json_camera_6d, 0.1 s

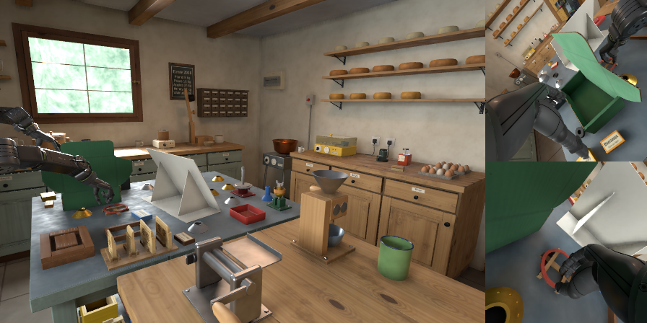R -618 177 1240, -2 98 20, 75 -12 66, 16, tips 13 25 105, 20 53 105, 5 53 105, -8 33 56, -18 33 50. L -903 -31 1294, -2 98 20, -87 8 -48, 81, tips 13 10 103, 18 -89 104, 3 -90 105, -11 -90 102, -24 -88 86. Base. Camera 491, 2 -98 -20
{"right": {"position": [-0.618, 0.177, 1.240], "rotation": [-0.666, -0.159, 0.729, 0.746, -0.120, 0.655], "gripper": 0.016, "thumb": [0.013, 0.025, 0.105], "index": [0.020, 0.053, 0.105], "middle": [0.005, 0.053, 0.105], "ring": [-0.008, 0.033, 0.056], "little": [-0.018, 0.033, 0.050]}, "left": {"position": [-0.903, -0.031, 1.294], "rotation": [0.488, 0.181, -0.854, -0.873, 0.082, -0.481], "gripper": 0.081, "thumb": [0.013, 0.010, 0.103], "index": [0.018, -0.089, 0.104], "middle": [0.003, -0.090, 0.105], "ring": [-0.011, -0.090, 0.102], "little": [-0.024, -0.088, 0.086]}, "base": [0.000, 0.000, 0.000]}

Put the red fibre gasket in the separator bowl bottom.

{"right": {"position": [-0.618, 0.196, 1.244], "rotation": [-0.666, -0.159, 0.729, 0.746, -0.120, 0.655], "gripper": 0.016, "thumb": [0.013, 0.025, 0.105], "index": [0.020, 0.053, 0.105], "middle": [0.005, 0.053, 0.105], "ring": [-0.008, 0.033, 0.056], "little": [-0.018, 0.032, 0.050]}, "left": {"position": [-0.903, -0.031, 1.294], "rotation": [0.488, 0.182, -0.853, -0.873, 0.083, -0.481], "gripper": 0.081, "thumb": [0.013, 0.010, 0.103], "index": [0.018, -0.089, 0.104], "middle": [0.003, -0.090, 0.105], "ring": [-0.011, -0.090, 0.102], "little": [-0.024, -0.088, 0.086]}, "base": [0.000, 0.000, 0.000]}
